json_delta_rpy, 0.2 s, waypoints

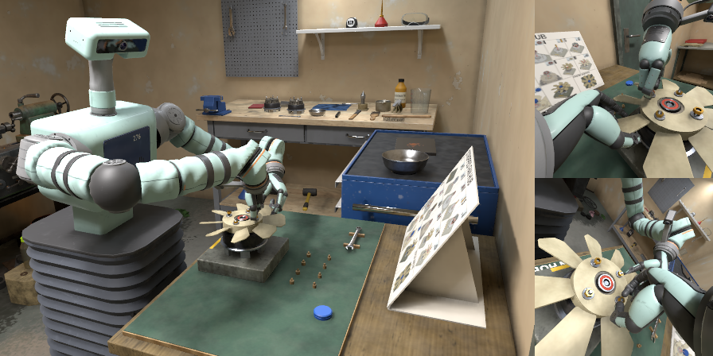R 469 -1 138, 1 0 -100, -25 97 -1, 5, tips 15 27 90, 15 53 92, 5 37 57. L 463 74 120, -26 -59 -77, -92 40 0, 20, tips 13 -16 105, 12 -62 106, 5 -36 62. Base. Camera 885 -912 583, -37 87 -32, 93 37 -4

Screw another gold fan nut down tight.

{"right": {"position": {"x": -0.3, "y": 2.0, "z": 0.4}, "rotation": {"roll": 0.3, "pitch": 0.5, "yaw": 7.0}, "thumb": {"thumb_x": -0.9, "thumb_y": 0.0, "thumb_z": 0.0}, "index": {"index_x": 0.0, "index_y": -0.5, "index_z": 0.0}, "middle": {"middle_x": 0.0, "middle_y": 0.0, "middle_z": 4.0}}, "left": {"position": {"x": 0.0, "y": 0.8, "z": 0.0}, "rotation": {"roll": -0.1, "pitch": 0.0, "yaw": 0.0}, "grip": 0.22, "thumb": {"thumb_x": 0.0, "thumb_y": -1.0, "thumb_z": 0.0}, "index": {"index_x": 0.1, "index_y": 2.2, "index_z": -0.2}, "middle": {"middle_x": 0.0, "middle_y": -0.1, "middle_z": -0.6}}}
